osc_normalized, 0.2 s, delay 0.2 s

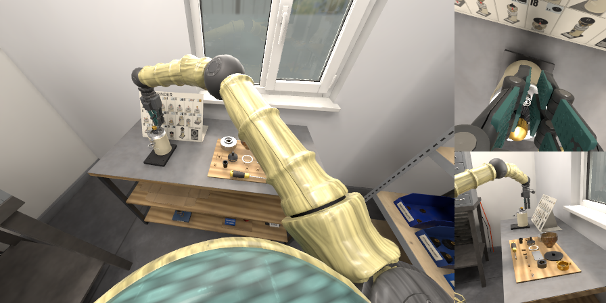R 930 163 188, 0 -1 -100, -43 -90 1, 11. Camera 129 -21 666, 69 -18 -70, -26 -97 0

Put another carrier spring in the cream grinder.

[0.001, 0.000, -0.002, 0.000, 0.000, 0.000, 0.84]
